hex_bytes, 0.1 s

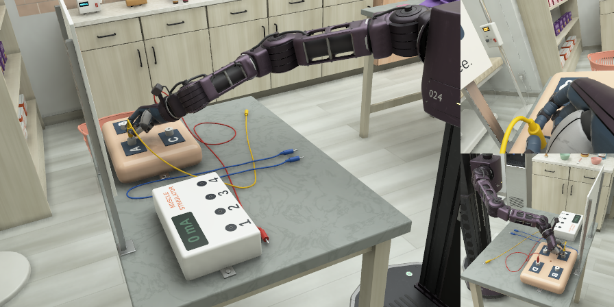R -303 487 1009, -74 56 -38, -45 2 89, 2, tips 15 29 90, 16 48 92, 6 38 53, -8 36 47, -18 35 43. Base. Camera 582, -4 49 87, 100 9 0

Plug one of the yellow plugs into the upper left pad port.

7ED7F980E800800800FFF800800800800800800800800800800800800800800800800800800
